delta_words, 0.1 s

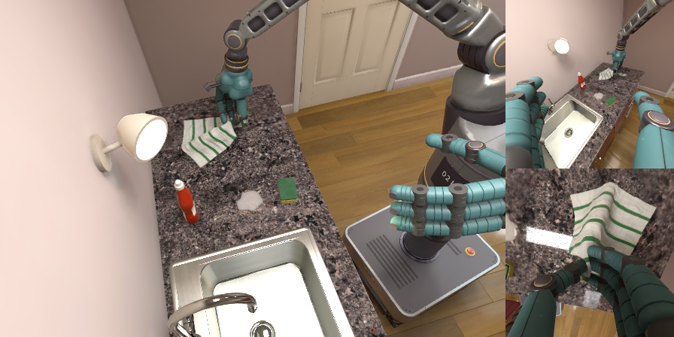R -130 960 965, -14 99 -6, -47 -1 88, 0, tips 0 -19 233, 37 7 234, 0 9 236, -37 2 234. L 308 558 387, -80 34 49, 57 17 81, 202, tips 0 120 232, 37 -117 234, 0 -117 234, -37 -117 234. Camera 1098, -4 81 59, 100 5 0

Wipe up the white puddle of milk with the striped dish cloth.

R left 13 up 50 near 19 tipnear 3 tipleft 4t500507498i500500500m500493498r500500500 L right 0 tipaway 0
